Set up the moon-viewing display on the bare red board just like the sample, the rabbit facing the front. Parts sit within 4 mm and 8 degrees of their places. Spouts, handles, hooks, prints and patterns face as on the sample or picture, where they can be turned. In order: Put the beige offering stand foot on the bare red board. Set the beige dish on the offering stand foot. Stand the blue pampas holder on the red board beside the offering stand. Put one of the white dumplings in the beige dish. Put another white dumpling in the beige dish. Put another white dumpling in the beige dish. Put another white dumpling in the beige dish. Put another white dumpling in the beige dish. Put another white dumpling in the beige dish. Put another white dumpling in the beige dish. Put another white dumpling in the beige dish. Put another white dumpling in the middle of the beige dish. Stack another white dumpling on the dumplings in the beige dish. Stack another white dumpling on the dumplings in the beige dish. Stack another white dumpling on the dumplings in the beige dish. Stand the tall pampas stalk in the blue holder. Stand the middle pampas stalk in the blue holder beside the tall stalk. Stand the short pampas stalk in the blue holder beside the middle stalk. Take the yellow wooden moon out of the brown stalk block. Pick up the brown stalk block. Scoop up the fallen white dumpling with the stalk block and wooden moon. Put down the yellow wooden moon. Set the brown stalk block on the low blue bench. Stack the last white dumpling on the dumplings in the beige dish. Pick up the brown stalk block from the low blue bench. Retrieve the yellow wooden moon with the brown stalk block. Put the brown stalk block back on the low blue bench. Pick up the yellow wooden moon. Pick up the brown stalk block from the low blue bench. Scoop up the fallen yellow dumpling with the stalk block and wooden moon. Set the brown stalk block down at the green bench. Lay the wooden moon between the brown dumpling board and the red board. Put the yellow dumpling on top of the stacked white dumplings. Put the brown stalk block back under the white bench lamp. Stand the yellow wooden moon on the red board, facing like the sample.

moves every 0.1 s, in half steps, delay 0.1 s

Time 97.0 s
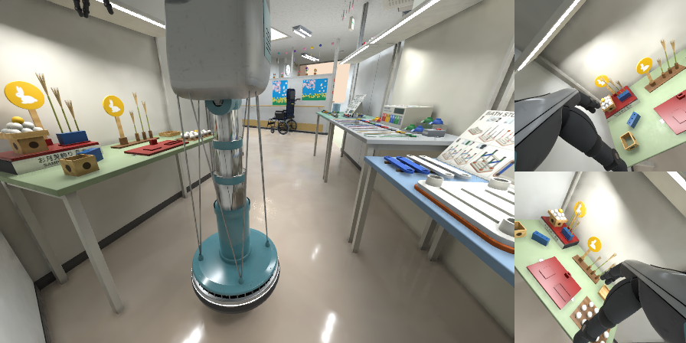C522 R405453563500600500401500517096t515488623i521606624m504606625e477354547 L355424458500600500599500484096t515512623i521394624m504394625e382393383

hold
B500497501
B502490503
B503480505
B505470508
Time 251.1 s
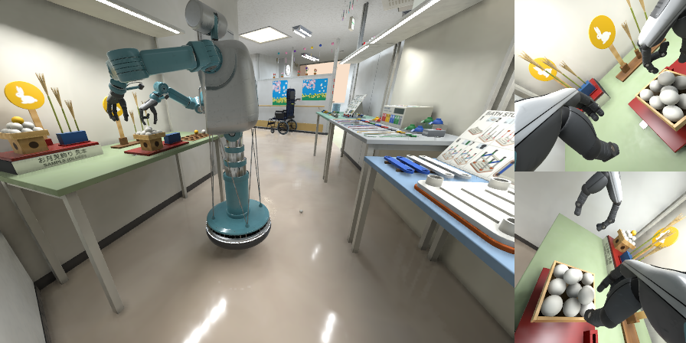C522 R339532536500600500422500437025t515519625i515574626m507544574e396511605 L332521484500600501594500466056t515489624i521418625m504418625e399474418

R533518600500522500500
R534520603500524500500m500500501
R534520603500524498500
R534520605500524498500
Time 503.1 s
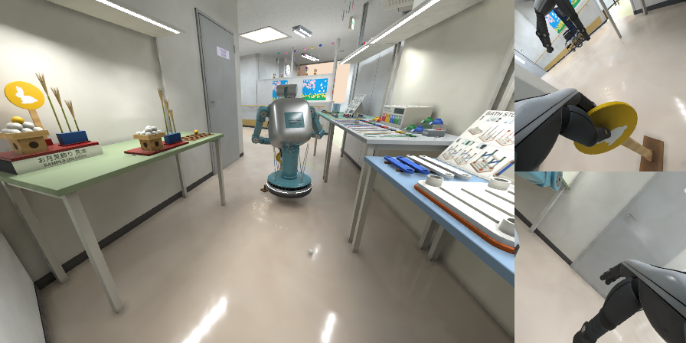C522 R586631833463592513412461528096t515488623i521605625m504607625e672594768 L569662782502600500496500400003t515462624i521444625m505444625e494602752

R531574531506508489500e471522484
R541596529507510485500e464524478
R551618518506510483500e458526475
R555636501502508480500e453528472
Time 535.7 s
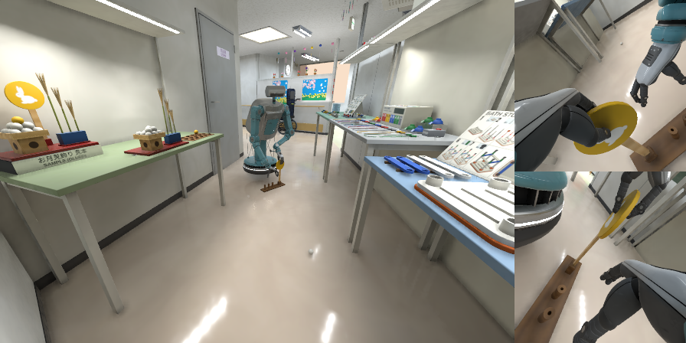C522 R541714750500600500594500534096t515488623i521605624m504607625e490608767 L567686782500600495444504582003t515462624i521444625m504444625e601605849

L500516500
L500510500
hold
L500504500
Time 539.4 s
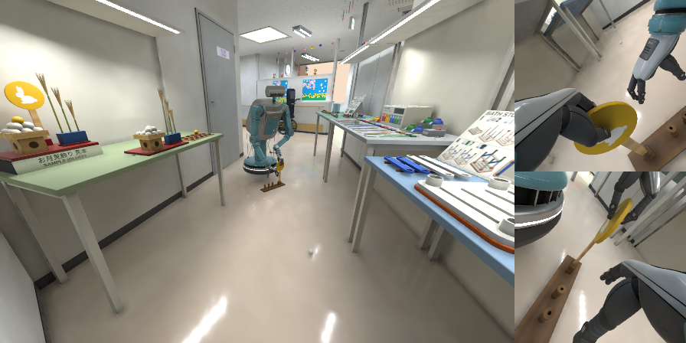C522 R541714750500600500594500534096t515488623i521605624m504607625e490608767 L567690782500600495444504582003t515462624i521444625m504444625e600605848

R499498506 L502506500
R498496510497494505500 L504506503
R499492514496492507500e482498507 L507506505
R500490518496490509500e477498504 L509504508499500504500
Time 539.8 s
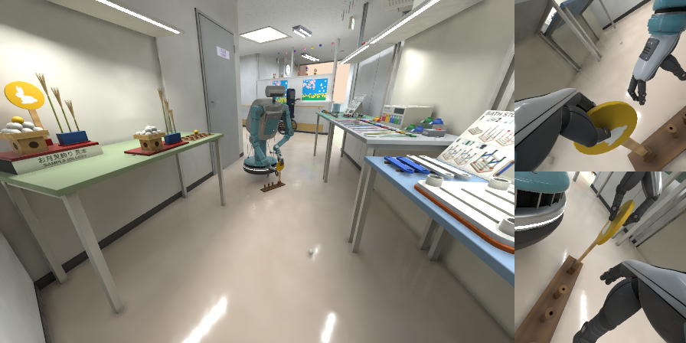C522 R541713751498600499593502536096t515488623i521605624m504607625e489608768 L567690782500600494444504582003t515462624i521444625m504444625e600605848

R498490522496488509500e477498504 L512504511497500505500
R500488522494488509500e480498506 L518502514497500505500
R498488522494488511500e485496505 L521502516497500505500
R498488522496488511500e487496504 L523502517495500505500t500481493m500507497
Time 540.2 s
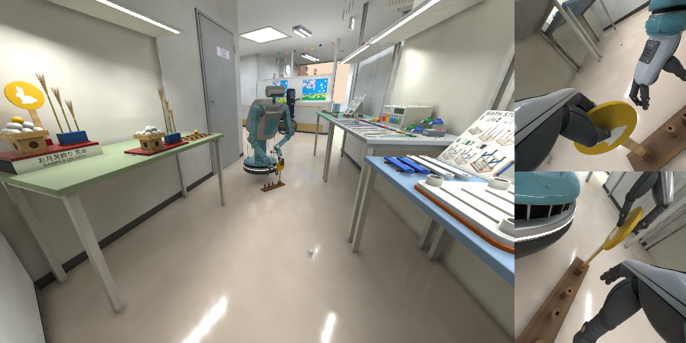C522 R541711756492599495589510544096t515488623i521605624m504607625e484607769 L568690784496600492444504583003t515462624i521444625m504444625e603605850

R500488522496488511500e489498504 L523502517495498507500
R499488524496488511500e491498504 L523504519496500507500
R498488522494488509500e491498504 L525504519496500507500
R498490520496488509500e493498503 L525504519495500507500
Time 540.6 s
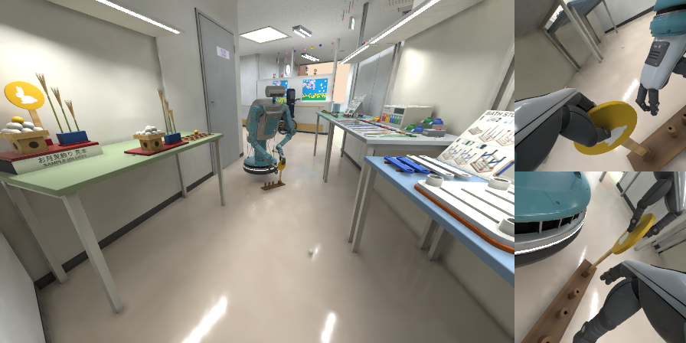C522 R540708760484598490584519551096t515488623i521605624m504607625e482607770 L572689786491599489443505582003t515462624i521444625m504444625e608603854

R499492516496490509500e496500499 L523504517495498507500
R500494510e497500495 L523506517496498507500
R499496506497496504500e497498493 L522506515497500505500
R499498504500498502500 L518506514497500504500
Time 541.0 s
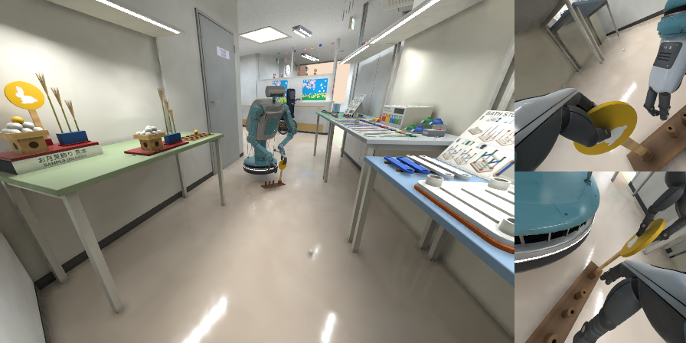C522 R539706764479597485579525556096t515488623i521605624m504607625e481607770 L576688789486598485443505582003t515462624i521444625m504444625e612601859

L514508511497500504500
L509508508
hold
hold
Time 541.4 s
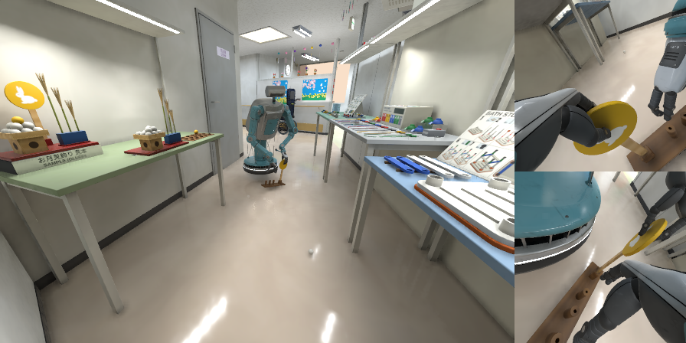C522 R539706764479597485578526556096t515488623i521605624m504607625e481606769 L578688791483597482443505582003t515462624i521444625m504444625e614600861

hold
hold
hold
hold
hold
hold
hold
hold
hold
hold
Lm500506498
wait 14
Lt499481493m501506497
hold
hold
hold
hold
hold
hold
hold
hold
L509506506
L512506511500500502500
L518508514497500505500
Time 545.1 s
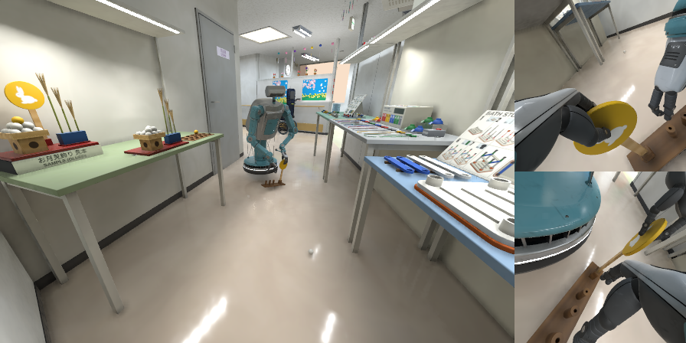C522 R539706764479597485578526556096t515488623i521605624m504607625e481606769 L579688791483597482443505582003t515462624i521444625m504444625e614600861

L522508515495498507500
L527508518494498509500
L529508520494500509500
L528510522494500509500
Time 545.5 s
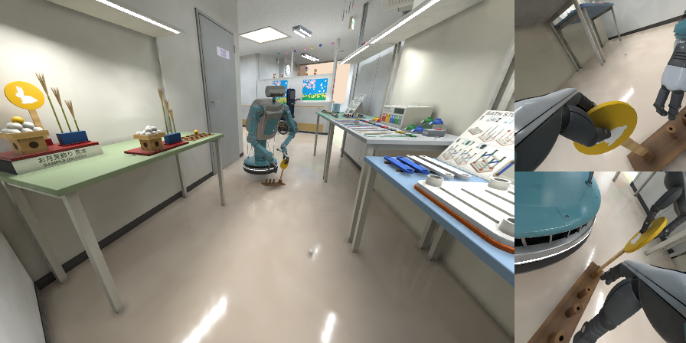C522 R539706764479597485578526556096t515488623i521605624m504607625e481606769 L582688793478595479442505582003t514462624i521444625m504444625e617598865

L528510522494500509500e513490517
L529512520494500509500e513490515
L529512520494500509500e509492516
L527512520494500509500
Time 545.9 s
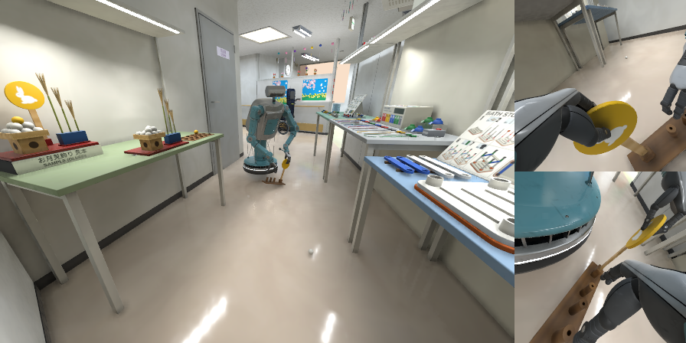C522 R539706764479597485578526556096t515488623i521605624m504607625e481606769 L587689797472592474442505582003t514462624i521444625m504444625e620596869

L525514519494500509500
L517512516496500507500
L514512513497500505500
L509510508
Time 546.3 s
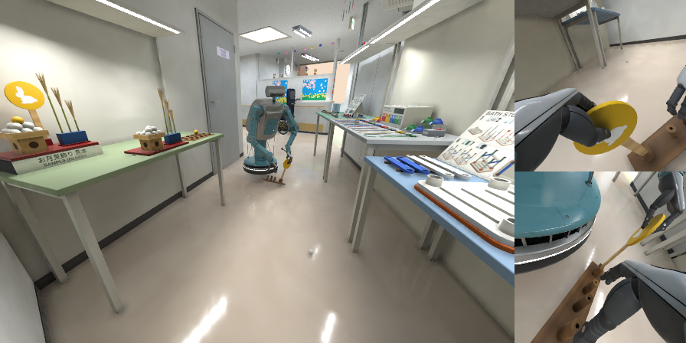C522 R539706764479597485578526556096t515488623i521605624m504607625e481606769 L592690800466589470442505581003t514462624i521444625m504444625e621594873

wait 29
Lt498481493
hold
hold
hold
hold
hold
hold
hold
hold
R498510498500498500500
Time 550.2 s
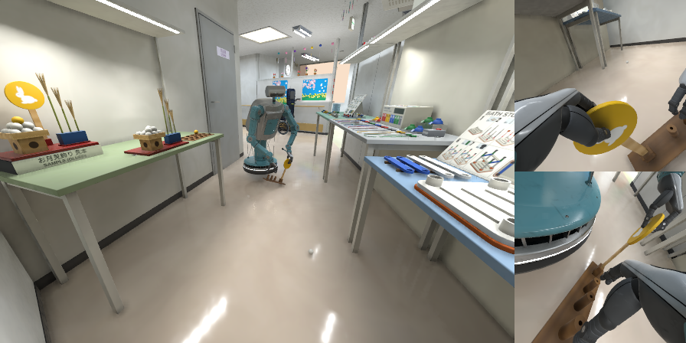C522 R539706764479597485578526556096t515488623i521605624m504607625e481606769 L593690801465588469442505581003t514462624i521444625m504444625e621594874

R495522495500496500500e511502478
R491530492502494502500e517502467
R488534489e520502471
R490532490500498500500e522502484
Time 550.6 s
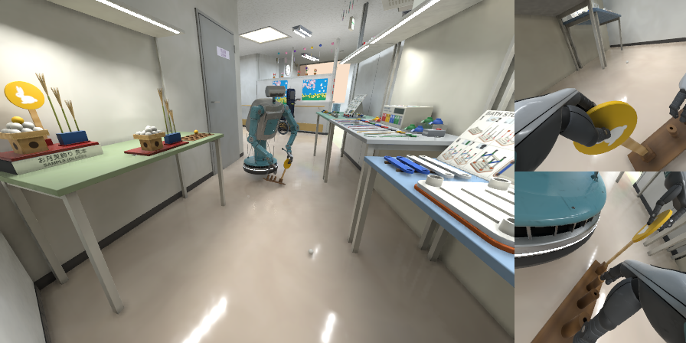C522 R538711763478596485576527559096t515488623i521605624m504607625e483607766 L593690801465588469442505581003t514462624i521444625m504444625e621594874

R489528492
R491526494
R491524494
R491522494
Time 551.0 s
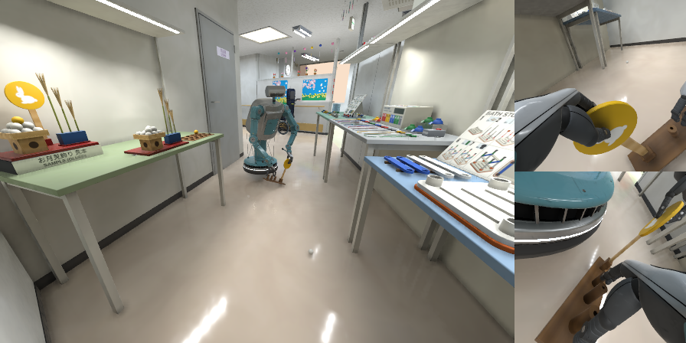C522 R536717761478596485576526559096t515488623i521605624m504607625e487607763 L593690801465588469442505581003t514462624i521444625m504444625e621594874

R491518494
R496510497
hold
R500502500
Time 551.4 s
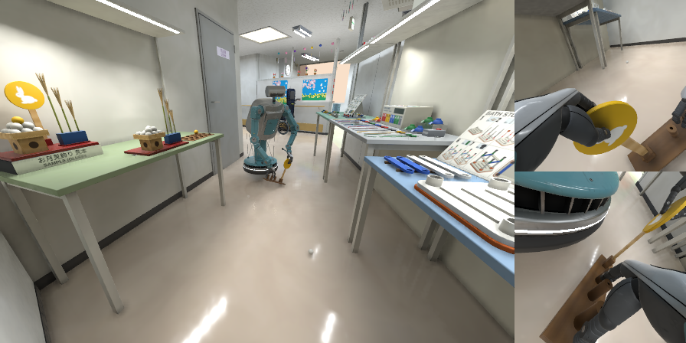C522 R534720760478596485576526559096t515488623i521605624m504607625e491607762 L593690801465588469442505581003t514462624i521444625m504444625e621594874

hold
hold
Rt500508502i500497501m501496501
Rt500510501i500495501m501494500
Rt500509501i500499500
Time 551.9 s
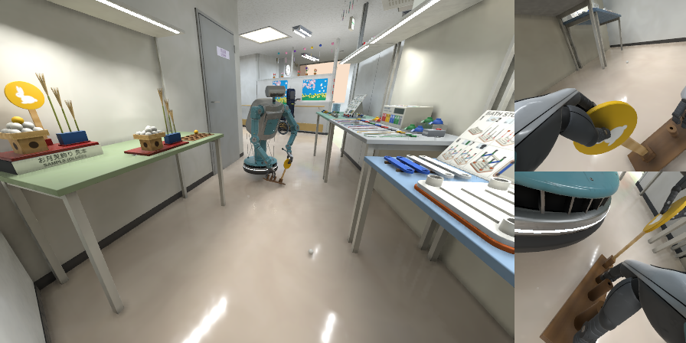C522 R534720760478596485576527559096t515489623i521605625m504606625e491607762 L593690801465588469442505581003t514462624i521444625m504444625e621594874

Rt500505500i500502499m500495500
Rt500505500m500494500
Rt500501500
Rm500495500
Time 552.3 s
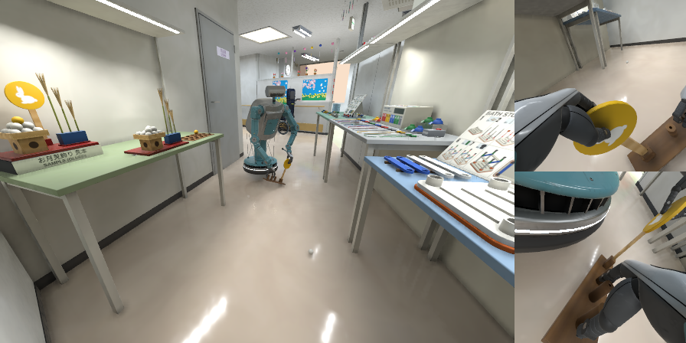C522 R534720760478596485576527559087t516498624i521601626m504598625e491607762 L593690801465588469442505581003t514462624i521444625m504444625e621594874

R500500500m500495500
Rm500495500
Rt500508501i500499500m500498500
Rt500521501i500491502m500494500
Rt501533499i499483503m500490500
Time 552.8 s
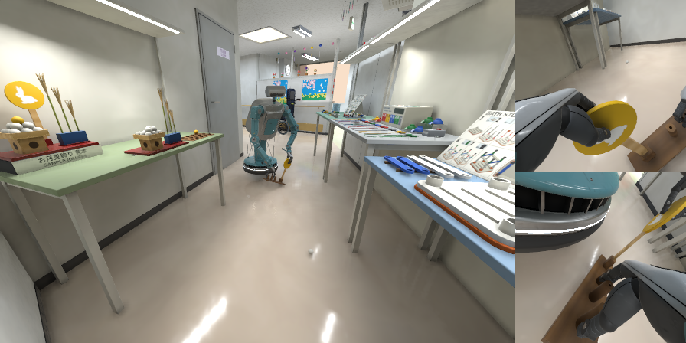C522 R534720760478596485576527559083t516499624i521599626m504594625e491607762 L593690801465588469442505581003t514462624i521444625m504444625e621594874

Rt501536497i499483502m500487499
Ri498490501m501485499
Rt501526493i499490498m501483498
Rt501519492i500484493m500478497
